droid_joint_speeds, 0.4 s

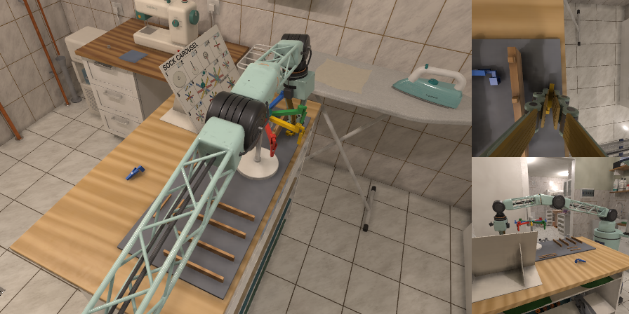R joints 11 73 25 -10 81 13, 1111 -265 880, -2 -17 -98, -37 -91 17, 9. Torso joints 60. Base. Camera 70 -247 1726, 68 15 -72, 24 -97 3

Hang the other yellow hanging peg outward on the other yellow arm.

[0.00, -0.07, -0.14, 0.03, 0.15, -0.04, 1.00, 0.000, 0.000, 0.000, 0.000]
